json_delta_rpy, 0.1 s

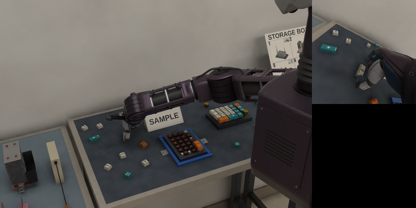R 637 70 13, 12 13 -98, 85 -53 4, 29, tips 12 11 91, 13 68 92, 5 36 62, -8 34 56, -18 33 50. Base. Camera -265 585 758, 69 -50 -52, -60 -80 -4

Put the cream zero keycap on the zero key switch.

{"arm": {"position": {"x": -1.3, "y": 0.3, "z": -6.6}, "rotation": {"roll": 0.3, "pitch": 0.5, "yaw": 0.0}}}
